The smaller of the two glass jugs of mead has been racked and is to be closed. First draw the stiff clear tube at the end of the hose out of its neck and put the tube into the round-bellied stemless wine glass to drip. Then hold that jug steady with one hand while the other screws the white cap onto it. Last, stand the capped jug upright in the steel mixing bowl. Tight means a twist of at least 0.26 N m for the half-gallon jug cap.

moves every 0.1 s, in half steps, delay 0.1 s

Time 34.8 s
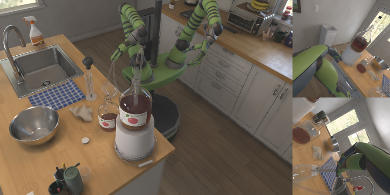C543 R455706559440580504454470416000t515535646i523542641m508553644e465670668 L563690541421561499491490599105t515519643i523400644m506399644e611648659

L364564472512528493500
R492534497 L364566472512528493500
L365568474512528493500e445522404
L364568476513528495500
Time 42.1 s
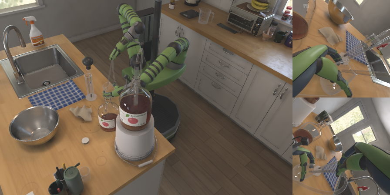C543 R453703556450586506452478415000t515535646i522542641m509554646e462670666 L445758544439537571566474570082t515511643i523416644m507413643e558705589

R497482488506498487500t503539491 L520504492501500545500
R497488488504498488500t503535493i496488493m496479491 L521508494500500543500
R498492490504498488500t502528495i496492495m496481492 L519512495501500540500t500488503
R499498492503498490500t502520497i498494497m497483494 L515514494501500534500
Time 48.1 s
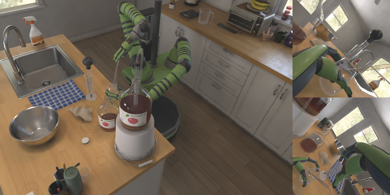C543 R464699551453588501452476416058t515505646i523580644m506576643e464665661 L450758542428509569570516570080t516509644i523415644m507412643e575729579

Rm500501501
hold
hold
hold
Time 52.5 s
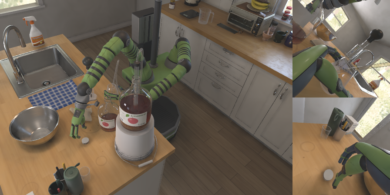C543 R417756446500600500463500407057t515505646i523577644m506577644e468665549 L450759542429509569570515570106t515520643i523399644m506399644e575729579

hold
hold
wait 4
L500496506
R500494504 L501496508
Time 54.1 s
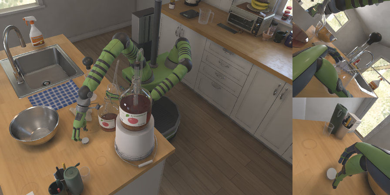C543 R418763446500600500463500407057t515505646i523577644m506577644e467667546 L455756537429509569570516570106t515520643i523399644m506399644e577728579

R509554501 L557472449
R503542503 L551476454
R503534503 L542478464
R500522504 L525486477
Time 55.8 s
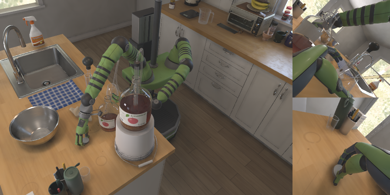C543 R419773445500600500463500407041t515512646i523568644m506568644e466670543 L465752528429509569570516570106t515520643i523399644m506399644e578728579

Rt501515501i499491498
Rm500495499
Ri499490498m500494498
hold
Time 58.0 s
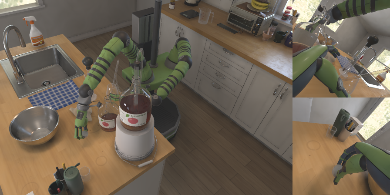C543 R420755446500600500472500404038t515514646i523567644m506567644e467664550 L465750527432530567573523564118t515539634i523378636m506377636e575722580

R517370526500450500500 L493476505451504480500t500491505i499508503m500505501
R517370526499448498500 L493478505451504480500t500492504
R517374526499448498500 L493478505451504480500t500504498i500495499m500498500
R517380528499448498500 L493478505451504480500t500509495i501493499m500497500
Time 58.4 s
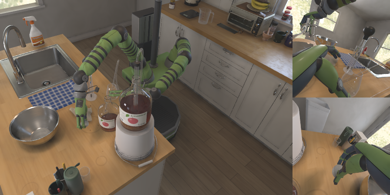C543 R423733450500600500501500400038t515514646i523567644m506567644e463660559 L464748526438555556578531554118t515530640i522385638m506382637e573711584

R519390527500448500500t502514501 L493480505451504479500t500508496
R522402528500448500500 L493480503451504479500i500499500
R524418529502448499500 L491478499451504480500
R527432530502448499500 L492480497451506480500
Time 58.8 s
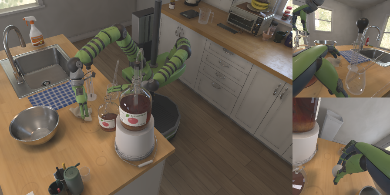C543 R426716454499600499529500404038t515514646i523567644m506567644e461659561 L463746526447575540583536544118t515537636i523378637m506379637e571702588

R527446530502448499500 L489480494451506480500
R530458531500448500500 L488478492451506480500
R530468531500448500500 L489480487451506480500
R532474532499448498500 L489480483451506480500
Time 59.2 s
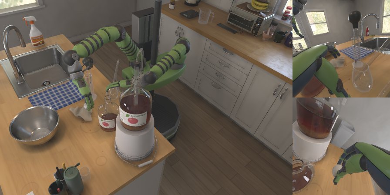C543 R430708458499600500555500416038t515514646i523567644m506567644e461660559 L462744523456588520588536532118t516537637i523378637m506379637e567696591

R532476532499448498500 L488480481450508481500
R532476532500450500500 L487480477450508481500
R532478532502450499500 L487480477451508480500
R535480534502448499500 L486480475451508480500
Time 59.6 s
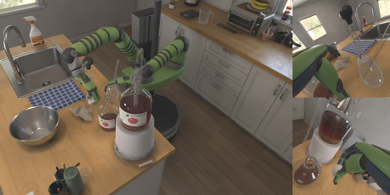C543 R434705462500600499574500432038t515514646i523567644m506567644e460661558 L461742519465594500592534520118t516537637i523378637m506379637e564692594

R539484534502448499500 L485480474451508480500e460484524
R544490536500448500500 L485482474452508482500e462484524
R552496540500450500500 L485482474452508482500e466486524
R557502540500452500500 L487484473451506480500
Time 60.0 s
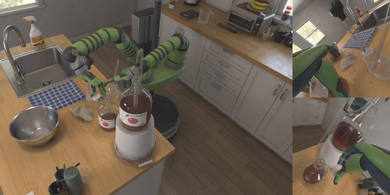C543 R440703467500600500589500455038t515514646i523567644m506567644e460662557 L459740513474594477596528508118t516537637i523378637m506379637e559689598

R555506536502458499500 L487484473450506481500
R546506529502466499500 L487486473450508481500
R532504522502478499500 L487486473450508481500
L487486473451508480500
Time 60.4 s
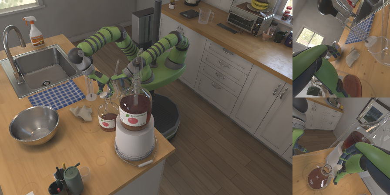C543 R449704473500600500598500479038t515514646i523567644m506567644e462660559 L457737506483586452598518496118t515537636i523378637m506379637e554687601

R508498510500494500500 L488486475452508482500
R502498506 L488488475455508483500
L489490478460506486500
L493492483467504487500
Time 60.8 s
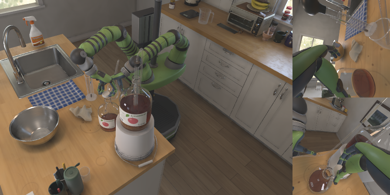C543 R450704474500600500599500483038t515514646i523567644m506567644e462660560 L455735501487574434599508490118t515537636i523378637m506379637e551686603

L496494489477504492500
L497494497487502494500
hold
hold
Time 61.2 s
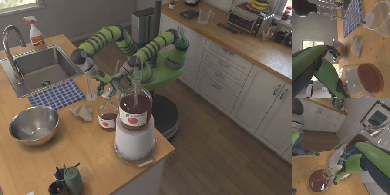C543 R451704474500600500599500483038t515514646i523567644m506567644e462660559 L454733498490564424599500487118t515537636i523378637m506379637e549686604

hold
hold
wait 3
L499512487t500501499i500501500
L495526472i500504501m500501500
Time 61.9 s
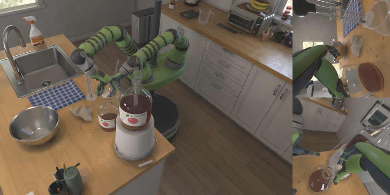C543 R450704474500600500599500483038t515514646i523567644m506567644e462660559 L454734497490564424599500487118t515537636i523378637m506379637e549686604

L493540455t500501499i500501501m500501501
L492546447t500499501i500502501
L491548445t500499500i500499500
L493544449t500500499
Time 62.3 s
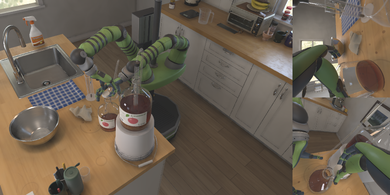C543 R450704474500600500599500483038t515514646i523567644m506567644e462660559 L453741489490564424599500487118t515537636i523381638m506380638e545697599

L494538457t500501499
L497530465
L498520479
hold
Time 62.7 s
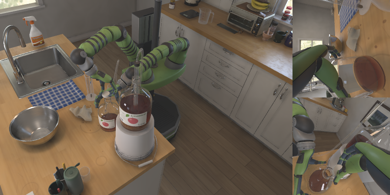C543 R450704474500600500599500483038t515514646i523567644m506567644e462660560 L452746483490564424599500487118t515538635i523380638m506380638e541707595

hold
Lt500499500i500503502m500503502
Lt500496502i500505503m500505503
Lt500496502i500505503m500505503
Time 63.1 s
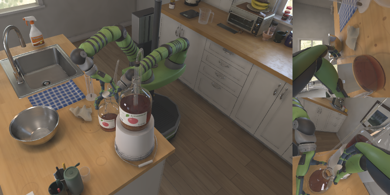C543 R450704474500600500599500483038t515514646i523567644m506567644e462660560 L452747482490564424599500487118t516535636i523381639m506381639e540710595

Lt500496502i500505503m500505503
Lt500498501i500505503m500505503
Lt500498501i500505502m500505502
Lt499497502i500506501m500505501
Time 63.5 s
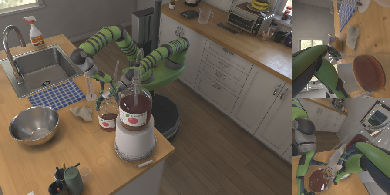C543 R450704474500600500599500483038t515514646i523567644m506567644e462660560 L452747482490564424599500487118t516531639i523389644m506389643e540710595

Lt499497502i500505500m500501500
Rm500496499 Lt500499500i500501500
Lt500492502i500504501m500502500
Lt501486505i500508502m500505501
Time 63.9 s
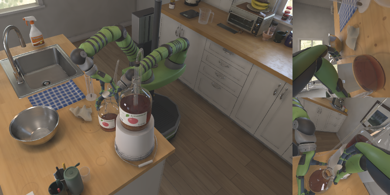C543 R451704474500600500599500483038t515514646i523567644m506567644e462660560 L452747482490564424599500487118t515535637i523389643m506388643e540710595

Lt501482507i499510502
Lt501484507m500507501
Li499512502
hold
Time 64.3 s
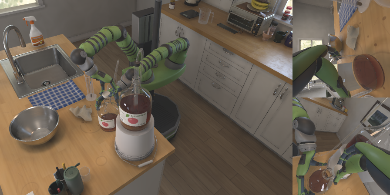C543 R451704474500600500599500483038t515514646i523567644m506567644e462660559 L453746482491564424599499487118t515531638i523388643m506387644e540710595

hold
R500512517
R501528530
R502538533
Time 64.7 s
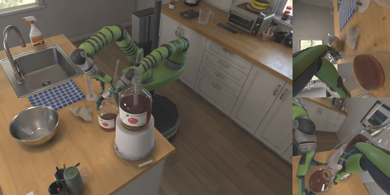C543 R450706475500600500599500483038t515514646i523567644m506567644e462659561 L453746482491564424599499487118t516530639i523388643m506387644e540710595

R503538529
R501534519
R501530513
R499524509
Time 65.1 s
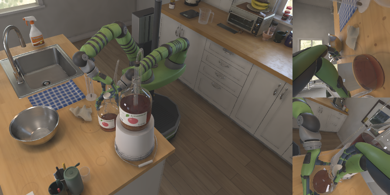C543 R451711478500600500599500483038t515514646i523567644m506567644e462657565 L453746482491564424599499487118t516530639i523388643m506387644e540710595

R500520504
R499516503
R501514502
R501510504
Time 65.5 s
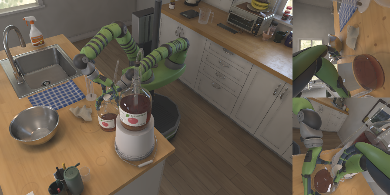C543 R451715478500600500599500483037t515515646i523567644m506567644e462657565 L452746482491564424599499487118t516530639i523388643m506387644e540710595

hold
hold
hold
R500504504499542498500t501516501i498489496m500494498
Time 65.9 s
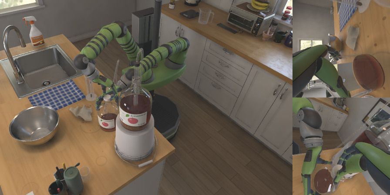C543 R451715478499600500599501483038t515515646i523567644m506568644e462657565 L452746482491564424599499487118t515530639i523388643m506387644e540710595

R500504504499582498500t502523501i498485495m500492497
R500504506499616498500t502524501 Lt502488505i499513503
R502506506499630498500
R501504504499628498500i498485495
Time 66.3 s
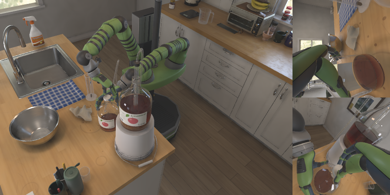C543 R451715479499600501579502438037t514515647i524567644m506568644e463651579 L452746482491564424599499487118t516530639i523388644m506387644e540711595

R501504504497624497500
R501504504495614498500t504523500m499491497
R503504503496606500500 L499500503
R503504503496598500500
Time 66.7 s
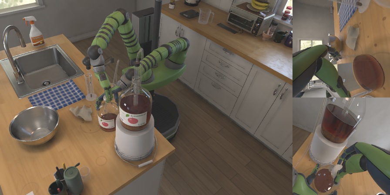C543 R451715479500600502526502404037t515516646i524567644m506567644e465648593 L452746482490564424599499487118t516531639i523388644m506387644e540711595

R503504501496594500500
R504504500496592500500
R504504500496592501500
R504504500498592501500
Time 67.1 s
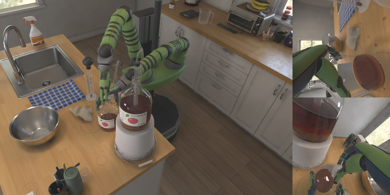C543 R451715479501600501477501403037t515516646i524568644m505568644e471646597 L452746482490564424599499487118t516531639i523388644m506387644e540711595

R503504501498594501500
R503504501498598501500
R503506501497606503500
R502506499497614503500t502521501m501492497
